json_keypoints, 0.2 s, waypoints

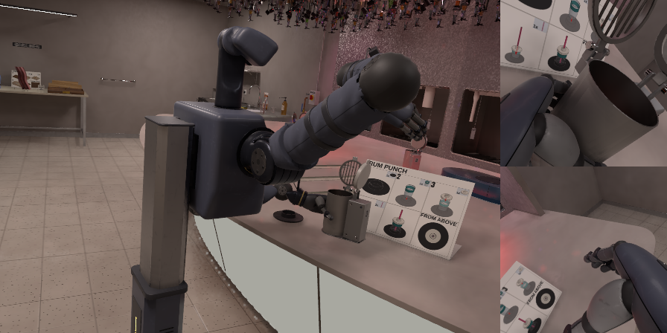R 449 -236 487, 70 43 -56, 48 -87 -7, 96, tips 15 -12 123, 21 106 124, 4 106 125, -13 107 122, -28 104 102. L 536 6 126, 15 -94 -30, -99 -16 0, 79, tips 14 7 123, 20 -86 125, 3 -88 126, -13 -89 122, -28 -87 109. Base. Camera -457 -949 584, 52 82 -23, 85 -51 10
{"right": {"points": [364.2, -288.2, 554.3, 420.7, -185.7, 490.6, 476.7, -287.0, 483.0], "thumb": [14.9, -12.0, 123.1], "index": [21.1, 105.6, 124.2], "middle": [3.9, 106.3, 125.3], "ring": [-12.5, 106.7, 121.6], "little": [-28.1, 104.4, 102.2]}, "left": {"points": [517.9, 119.1, 162.1, 487.3, -1.8, 126.1, 584.7, 14.0, 125.6], "thumb": [13.9, 6.9, 122.9], "index": [20.0, -85.6, 125.2], "middle": [3.4, -87.9, 125.6], "ring": [-12.8, -89.1, 122.0], "little": [-28.2, -86.9, 109.2]}, "base": [0.0, 0.0, 0.000]}

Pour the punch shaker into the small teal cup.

{"right": {"points": [362.6, -287.9, 555.3, 419.2, -185.4, 491.8, 475.2, -286.7, 484.1]}, "left": {"points": [517.2, 118.2, 163.6, 494.0, -1.5, 127.8, 576.9, 11.9, 127.6], "thumb": [12.9, -19.1, 123.9], "index": [20.1, -59.3, 121.3], "middle": [4.2, -73.1, 123.2], "ring": [-11.7, -81.5, 121.9], "little": [-26.0, -81.7, 110.2]}, "base": [0.0, 0.0, -0.186]}
